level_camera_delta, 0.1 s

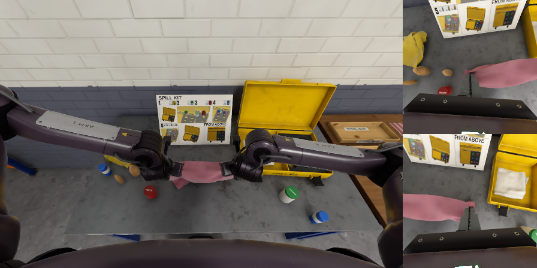R 120 578 292, -3 88 47, 98 -7 20, 2. L -117 579 291, 3 88 47, 98 7 -20, 2. Base. Head 0 52. Camera 798, 0 78 62, 100 0 0

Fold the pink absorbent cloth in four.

R499520480497499498498 L500519481497501502498 B500500500
